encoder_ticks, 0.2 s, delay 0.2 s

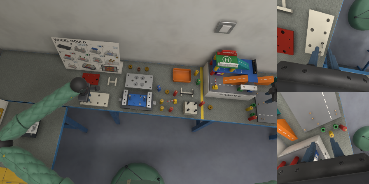R joints 95 85 -81 87 90 -104 -72, 643 -799 173, 0 0 -100, -96 28 0, 44. L joints 93 62 -83 118 -85 97 -39, 664 311 122, 0 0 -100, -99 10 0, 24. Torso joints 497. Base. Camera 280 -7 1248, 35 0 -94, 0 -100 0
3134,3017,1129,3042,3067,861,1230,44,3106,2759,1099,3396,1085,3153,1599,24,497,0,0,2048

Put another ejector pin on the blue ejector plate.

3145,3017,1117,3041,3068,861,1230,44,3100,2773,1076,3398,1068,3132,1585,24,497,0,0,2048
